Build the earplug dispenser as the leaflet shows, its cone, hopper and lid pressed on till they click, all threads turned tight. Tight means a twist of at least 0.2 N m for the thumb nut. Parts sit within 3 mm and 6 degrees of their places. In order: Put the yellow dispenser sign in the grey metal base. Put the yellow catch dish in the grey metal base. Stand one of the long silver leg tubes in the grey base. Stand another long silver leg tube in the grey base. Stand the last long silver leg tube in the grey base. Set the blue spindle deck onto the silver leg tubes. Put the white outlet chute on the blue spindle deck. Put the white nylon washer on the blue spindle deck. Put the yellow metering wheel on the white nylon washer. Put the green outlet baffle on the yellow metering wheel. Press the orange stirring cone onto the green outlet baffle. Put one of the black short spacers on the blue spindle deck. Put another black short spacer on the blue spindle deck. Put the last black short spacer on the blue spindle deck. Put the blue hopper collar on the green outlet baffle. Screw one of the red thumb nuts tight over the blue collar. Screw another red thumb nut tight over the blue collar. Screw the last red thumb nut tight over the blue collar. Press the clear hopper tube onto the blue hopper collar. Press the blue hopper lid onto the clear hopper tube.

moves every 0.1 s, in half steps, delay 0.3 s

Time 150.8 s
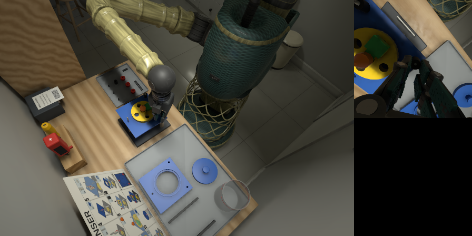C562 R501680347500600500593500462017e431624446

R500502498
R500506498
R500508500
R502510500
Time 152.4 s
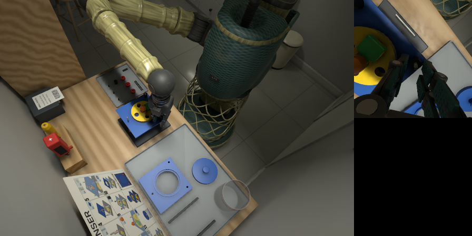C562 R501685347501600500593499462027e430626445

hold
R500500500
hold
hold
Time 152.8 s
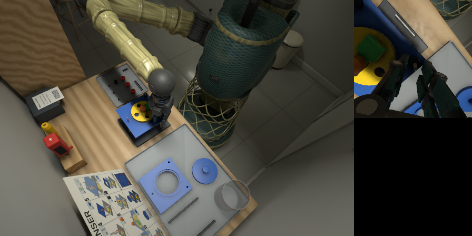C562 R501685347501600500593499462026e430626445

R500486500
R502472500
R502462500
R500460502
R489458511500502500500
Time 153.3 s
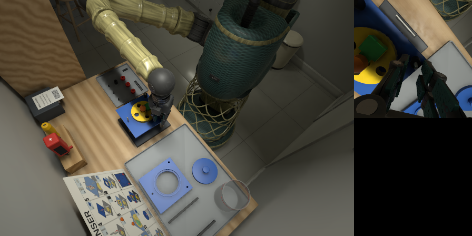C562 R501682347501600500593499462026e431624446

R476456522500506500518
R461462537500510500500
R448470550500512500500
R433480565500516500500e476520585
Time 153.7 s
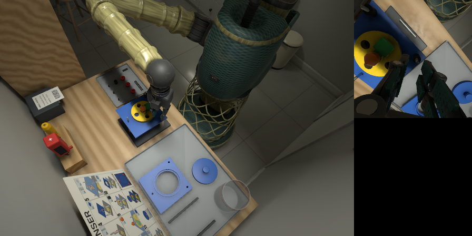C562 R499673350501600500592499460027e431621450

R424492577502518500500
R418508580502520502500
R418520578500520502500
R420532579500520500500
